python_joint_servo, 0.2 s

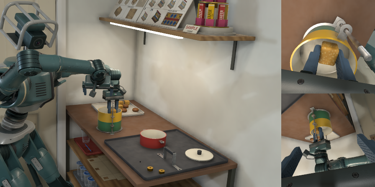R joints -51 146 60 101 -17 55 111, 399 -10 290, -22 68 -70, -95 -30 0, 110. L joints 83 63 -81 119 -91 94 8, 392 258 117, -1 0 -100, -74 -67 1, 30. Torso joints 367. Base. Camera 941 -1549 725, -21 94 -26, 97 23 5
right.servo_j([-0.896, 2.546, 1.053, 1.771, -0.301, 0.968, 1.937])
right.gripper.move(0.110)
left.servo_j([1.447, 1.094, -1.416, 2.077, -1.592, 1.639, 0.145])
left.gripper.move(0.030)
torso.move(0.367)
base.move(0.000, 0.000, 0.000)

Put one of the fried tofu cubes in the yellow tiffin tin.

left.servo_j([1.393, 1.095, -1.442, 2.076, -1.651, 1.585, 0.141])
left.gripper.move(0.029)
